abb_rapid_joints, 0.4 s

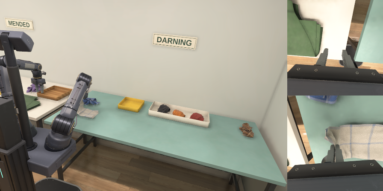R joints -17 55 8 67 -12 60 27, 567 35 91, 0 28 -96, 0 -96 -28, 2. L joints 4 19 -10 86 -17 71 -8, 463 363 182, 0 0 -100, 0 -100 0, 40. Torso joints 457. Base. Camera -740 -907 861, 89 23 -40, 28 -96 8
T_ROB_R: MoveAbsJ [-17.3,54.8,7.6,66.9,-11.6,60.4,27.4], vmax, fine, tool0;
T_ROB_R: g_MoveTo 2.3;
T_ROB_L: MoveAbsJ [3.9,18.7,-10.3,86.2,-17.2,71.3,-8.2], vmax, fine, tool0;
T_ROB_L: g_MoveTo 39.9;
Set_torso [457.0];
Set_base [0.0,0.0,0.0];

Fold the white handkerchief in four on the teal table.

T_ROB_R: MoveAbsJ [-8.9,51.0,12.1,71.8,-6.9,56.9,19.9], vmax, fine, tool0;
T_ROB_R: g_MoveTo 4.1;
